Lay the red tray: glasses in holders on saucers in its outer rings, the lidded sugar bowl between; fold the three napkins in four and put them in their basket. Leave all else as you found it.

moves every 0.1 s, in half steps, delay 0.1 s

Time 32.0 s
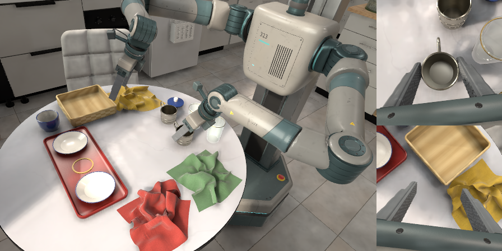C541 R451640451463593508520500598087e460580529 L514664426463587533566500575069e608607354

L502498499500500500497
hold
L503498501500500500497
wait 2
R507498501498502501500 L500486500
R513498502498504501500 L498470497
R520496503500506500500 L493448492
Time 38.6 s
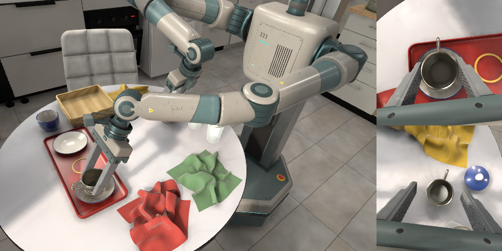C541 R499646452468591528567501574087e471564498 L449661361461587469438500578066e560599391

L505508502
L504496500
hold
hold
hold
L504498502
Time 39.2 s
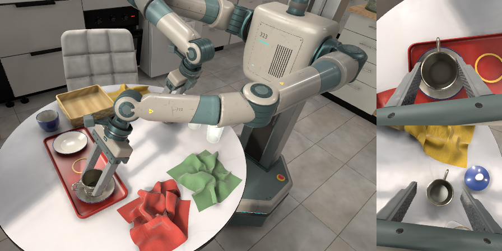C541 R499646452468591528567501574087e471564498 L449661361461587469438500578066e561599391

hold
L504498502500500500520
hold
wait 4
R503500501 L507484505
R501504502 L514468508
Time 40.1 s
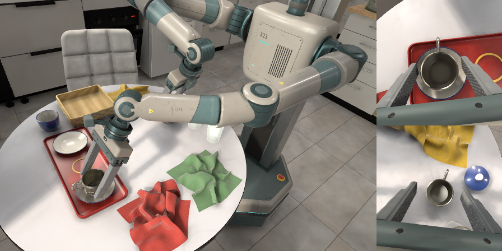C541 R499646452468591528567501574087e471564498 L449661361461587469438500578086e560599391

R502510503 L523446512
R502514503 L532434516501504502500
R502516503 L549432521501508502500
R502518503 L570440522500514500500
R502520503 L588450521500522500500e584476409
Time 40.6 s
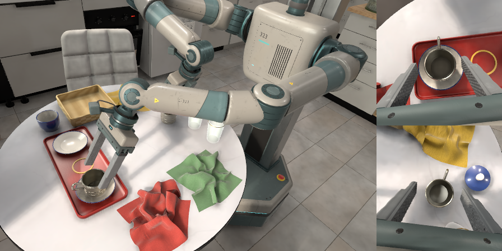C541 R499648453468591528567501574087e470565498 L453651364460586470439499579086e566595383

R502520503 L601460521500526500500
R501520506 L609468521502528499500
R501520506 L611470522502530499500
R500520504 L611472522501530497500
R500520504 L610472520501530497500
